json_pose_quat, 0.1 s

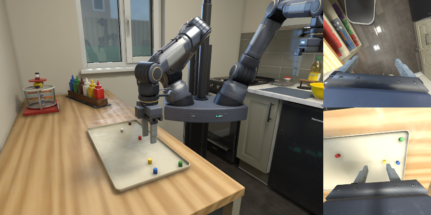R 528 -288 94, 0 -1 -100, 87 49 0, 54. L 431 310 305, 0 0 -100, 0 100 0, 110. Base. Camera 1163 -244 395, -96 0 -29, 0 100 0
{"right": {"position": [0.528, -0.288, 0.094], "rotation": [0.001, 0.504, 0.864, -0.003], "gripper": 0.054}, "left": {"position": [0.431, 0.310, 0.305], "rotation": [0.001, 0.000, -1.000, 0.000], "gripper": 0.110}, "base": [0.000, 0.000, 0.000]}

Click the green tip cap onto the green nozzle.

{"right": {"position": [0.551, -0.230, 0.086], "rotation": [0.001, 0.504, 0.864, -0.001]}}
